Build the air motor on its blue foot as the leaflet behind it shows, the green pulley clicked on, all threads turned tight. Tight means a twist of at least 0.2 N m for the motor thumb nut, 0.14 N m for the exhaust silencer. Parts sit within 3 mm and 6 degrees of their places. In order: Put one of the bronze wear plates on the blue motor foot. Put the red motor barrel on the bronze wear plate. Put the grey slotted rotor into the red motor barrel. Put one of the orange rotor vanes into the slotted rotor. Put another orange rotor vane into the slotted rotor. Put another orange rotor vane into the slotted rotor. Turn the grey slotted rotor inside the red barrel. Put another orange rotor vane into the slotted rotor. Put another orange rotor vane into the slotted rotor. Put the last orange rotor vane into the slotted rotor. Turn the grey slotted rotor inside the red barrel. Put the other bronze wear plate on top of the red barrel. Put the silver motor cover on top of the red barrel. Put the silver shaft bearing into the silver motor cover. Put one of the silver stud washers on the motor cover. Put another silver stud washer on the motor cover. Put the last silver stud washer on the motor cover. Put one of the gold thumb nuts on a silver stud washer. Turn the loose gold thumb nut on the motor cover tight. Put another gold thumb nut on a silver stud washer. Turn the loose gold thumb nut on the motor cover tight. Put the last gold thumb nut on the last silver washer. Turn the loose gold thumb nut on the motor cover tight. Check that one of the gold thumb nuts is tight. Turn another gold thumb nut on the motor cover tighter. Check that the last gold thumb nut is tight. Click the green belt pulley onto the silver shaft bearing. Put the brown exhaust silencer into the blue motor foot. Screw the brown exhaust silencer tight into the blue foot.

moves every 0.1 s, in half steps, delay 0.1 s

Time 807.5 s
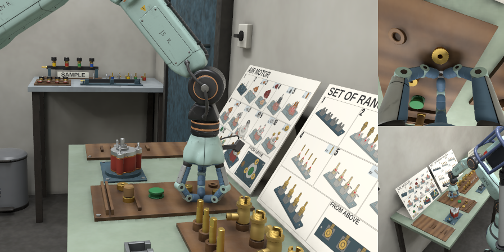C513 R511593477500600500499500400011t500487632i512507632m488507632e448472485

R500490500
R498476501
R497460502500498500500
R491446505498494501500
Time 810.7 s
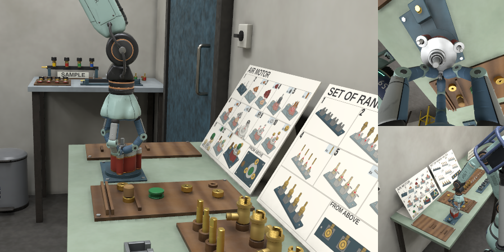C513 R462579510499600503576502435011t500486633i511507632m489507632e415444498

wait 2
Rt500502498i500498499m500498499
Rt500500501i499500500m501500500
Rt500498500i502501500m498501500
Rt500495500i504502500m496502500
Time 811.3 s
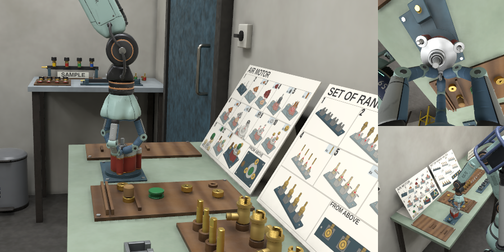C513 R463579510499600503576502435011t500486633i511507632m489507632e415445499

Rt500493500i507504500m493504500
Ri506503500m494503500
hold
hold
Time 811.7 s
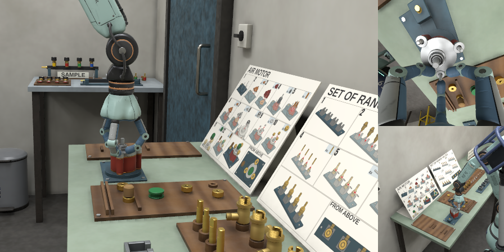C513 R463579510499600503576502435025t500479632i517510632m483510632e415445499

hold
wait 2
R500490500
R500480500
R500476500
